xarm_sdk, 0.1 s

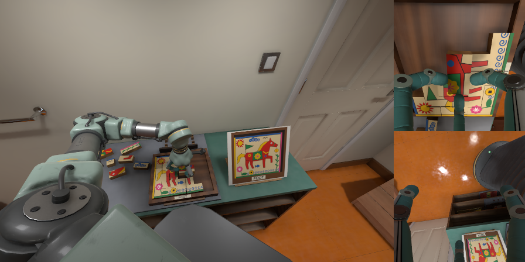R 266 -383 1098, 0 0 -100, 0 100 0, 142, tips 0 -82 147, 71 41 147, -71 41 147. L 371 289 841, 0 0 -100, -33 -94 0, 37, tips 0 27 133, 24 -14 132, -21 -12 131. Base. Camera 95 43 1417, 63 39 -68, 52 -85 0
right.set_servo_cartesian([266.2, -383.0, 1098.0, 180.0, -0.1, 179.8])
right.set_gripper_position(850)
right.move_thumb(0.0, -81.8, 146.7)
right.move_index(70.7, 40.8, 146.7)
right.move_middle(-70.7, 40.8, 146.7)
left.set_servo_cartesian([371.5, 288.6, 840.9, -180.0, 0.1, -19.5])
left.set_gripper_position(221)
left.move_thumb(0.0, 27.2, 132.7)
left.move_index(24.3, -14.3, 132.4)
left.move_middle(-20.5, -12.3, 131.1)
base.move(0.0, 0.0, 0.0)

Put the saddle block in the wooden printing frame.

right.set_servo_cartesian([266.1, -383.1, 1097.9, 180.0, -0.1, 179.8])
left.set_servo_cartesian([369.0, 289.7, 830.7, -180.3, -0.2, -19.1])
left.set_gripper_position(133)
left.move_thumb(0.0, 20.4, 128.9)
left.move_index(18.1, -6.5, 127.6)
left.move_middle(-18.7, -11.4, 130.4)
base.move(0.0, -0.1, 0.0)
